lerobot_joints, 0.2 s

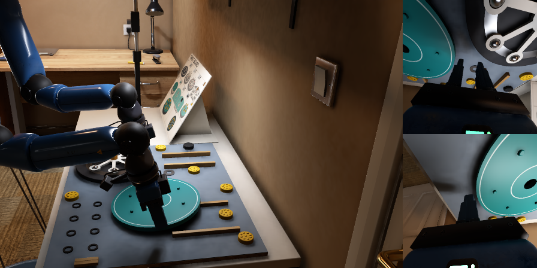R joints 15 8 95 4 -88 -16, 531 -324 841, 27 0 -96, -1 100 -1, 0. L joints -33 14 88 -9 -87 33, 521 -28 848, 31 -1 -95, -1 100 -1, 31. Torso joints 708. Base. Camera 474 -1076 1388, 18 90 -39, 98 -18 4
{"right_j1.pos": 15.4, "right_j2.pos": 8.1, "right_j3.pos": 95.4, "right_j4.pos": 4.0, "right_j5.pos": -88.4, "right_j6.pos": -15.7, "right_grip.pos": 0, "left_j1.pos": -33.0, "left_j2.pos": 14.3, "left_j3.pos": 87.9, "left_j4.pos": -9.4, "left_j5.pos": -86.9, "left_j6.pos": 33.1, "left_grip.pos": 33, "t1.pos": 708.3, "forward.pos": 0.0, "left.pos": 0.0, "turn_left.pos": 0.0}

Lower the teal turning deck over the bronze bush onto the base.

{"right_j1.pos": 15.5, "right_j2.pos": 7.9, "right_j3.pos": 95.4, "right_j4.pos": 4.0, "right_j5.pos": -87.6, "right_j6.pos": -15.8, "right_grip.pos": 0, "left_j1.pos": -32.6, "left_j2.pos": 16.1, "left_j3.pos": 83.6, "left_j4.pos": -8.1, "left_j5.pos": -85.3, "left_j6.pos": 32.9, "left_grip.pos": 33, "t1.pos": 708.3, "forward.pos": -0.1, "left.pos": 0.0, "turn_left.pos": 0.0}
